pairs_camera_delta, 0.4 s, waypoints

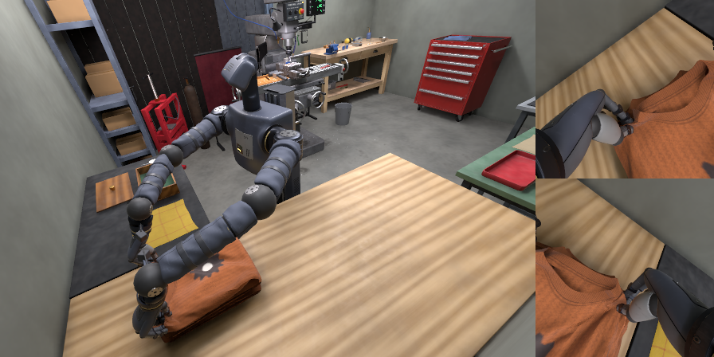R -399 300 843, 42 70 58, -79 59 -14, 0, tips 14 36 125, 19 51 126, 4 51 125, -13 47 122, -28 49 109. L -300 400 694, 30 58 75, 79 -59 14, 0, tips 15 -35 124, 22 -50 126, 9 -52 126, -13 -48 122, -28 -49 110. Base. Camera 1576, -10 -80 -59

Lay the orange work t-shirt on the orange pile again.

R: position x=+0 y=+0 z=+0 rotation rx=-0.1 ry=+0.0 rz=+0.1 grip=+7 thumb thumb_x=+1 thumb_y=-4 thumb_z=-2 index index_x=+2 index_y=+11 index_z=+1 middle middle_x=+0 middle_y=+13 middle_z=+0 ring ring_x=-1 ring_y=+18 ring_z=+1 little little_x=-2 little_y=+17 little_z=+2 | L: position x=+0 y=+0 z=+0 grip=-1 thumb thumb_x=+1 thumb_y=-5 thumb_z=-5 index index_x=-1 index_y=-7 index_z=-1 middle middle_x=-4 middle_y=-10 middle_z=-1 ring ring_x=+0 ring_y=-16 ring_z=+0 little little_x=-1 little_y=-18 little_z=+1 | base forward=+0 left=+0 turn_left=+0.0
